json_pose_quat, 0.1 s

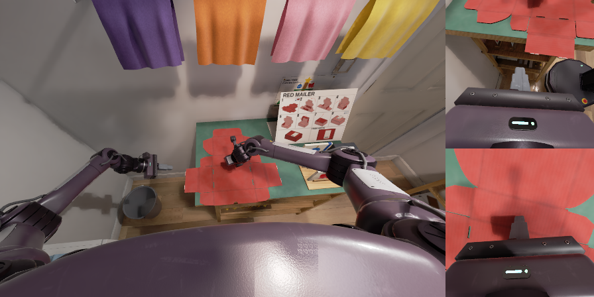R 524 -94 863, 37 10 -92, 30 -95 1, 0. L 500 242 880, 18 -74 -64, -98 -13 -11, 0. Base. Head -5 56. Camera 124 -6 1588, 56 -5 -83, -9 -100 0
{"right": {"position": [0.524, -0.094, 0.863], "rotation": [0.023, -0.969, -0.151, -0.194], "gripper": 0.000}, "left": {"position": [0.500, 0.242, 0.880], "rotation": [0.237, 0.667, -0.614, 0.349], "gripper": 0.000}, "base": [0.000, 0.000, 0.000], "head": [-0.085, 0.977]}

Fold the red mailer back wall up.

{"right": {"position": [0.511, -0.069, 0.854], "rotation": [0.029, -0.970, -0.153, -0.187]}, "left": {"position": [0.501, 0.242, 0.879]}}
